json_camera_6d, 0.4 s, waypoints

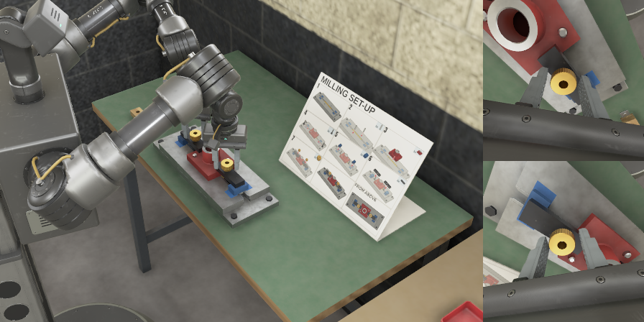R -40 8 1670, 2 76 65, -100 -5 8, 44. L -132 -76 1774, 2 77 63, -96 -15 21, 44. Base. Camera 1163, -1 -77 -64
{"right": {"position": [-0.040, 0.008, 1.670], "rotation": [-0.096, 0.645, -0.758, -0.995, -0.049, 0.084], "gripper": 0.044}, "left": {"position": [-0.132, -0.076, 1.774], "rotation": [-0.262, 0.617, -0.742, -0.965, -0.151, 0.215], "gripper": 0.044}, "base": [0.000, 0.000, 0.000]}

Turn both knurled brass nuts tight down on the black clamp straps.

{"right": {"position": [-0.040, 0.009, 1.670], "rotation": [0.741, 0.429, -0.518, -0.672, 0.480, -0.564], "gripper": 0.044}, "left": {"position": [-0.132, -0.077, 1.773], "rotation": [0.618, 0.496, -0.610, -0.786, 0.402, -0.469], "gripper": 0.044}, "base": [0.000, 0.000, 0.000]}
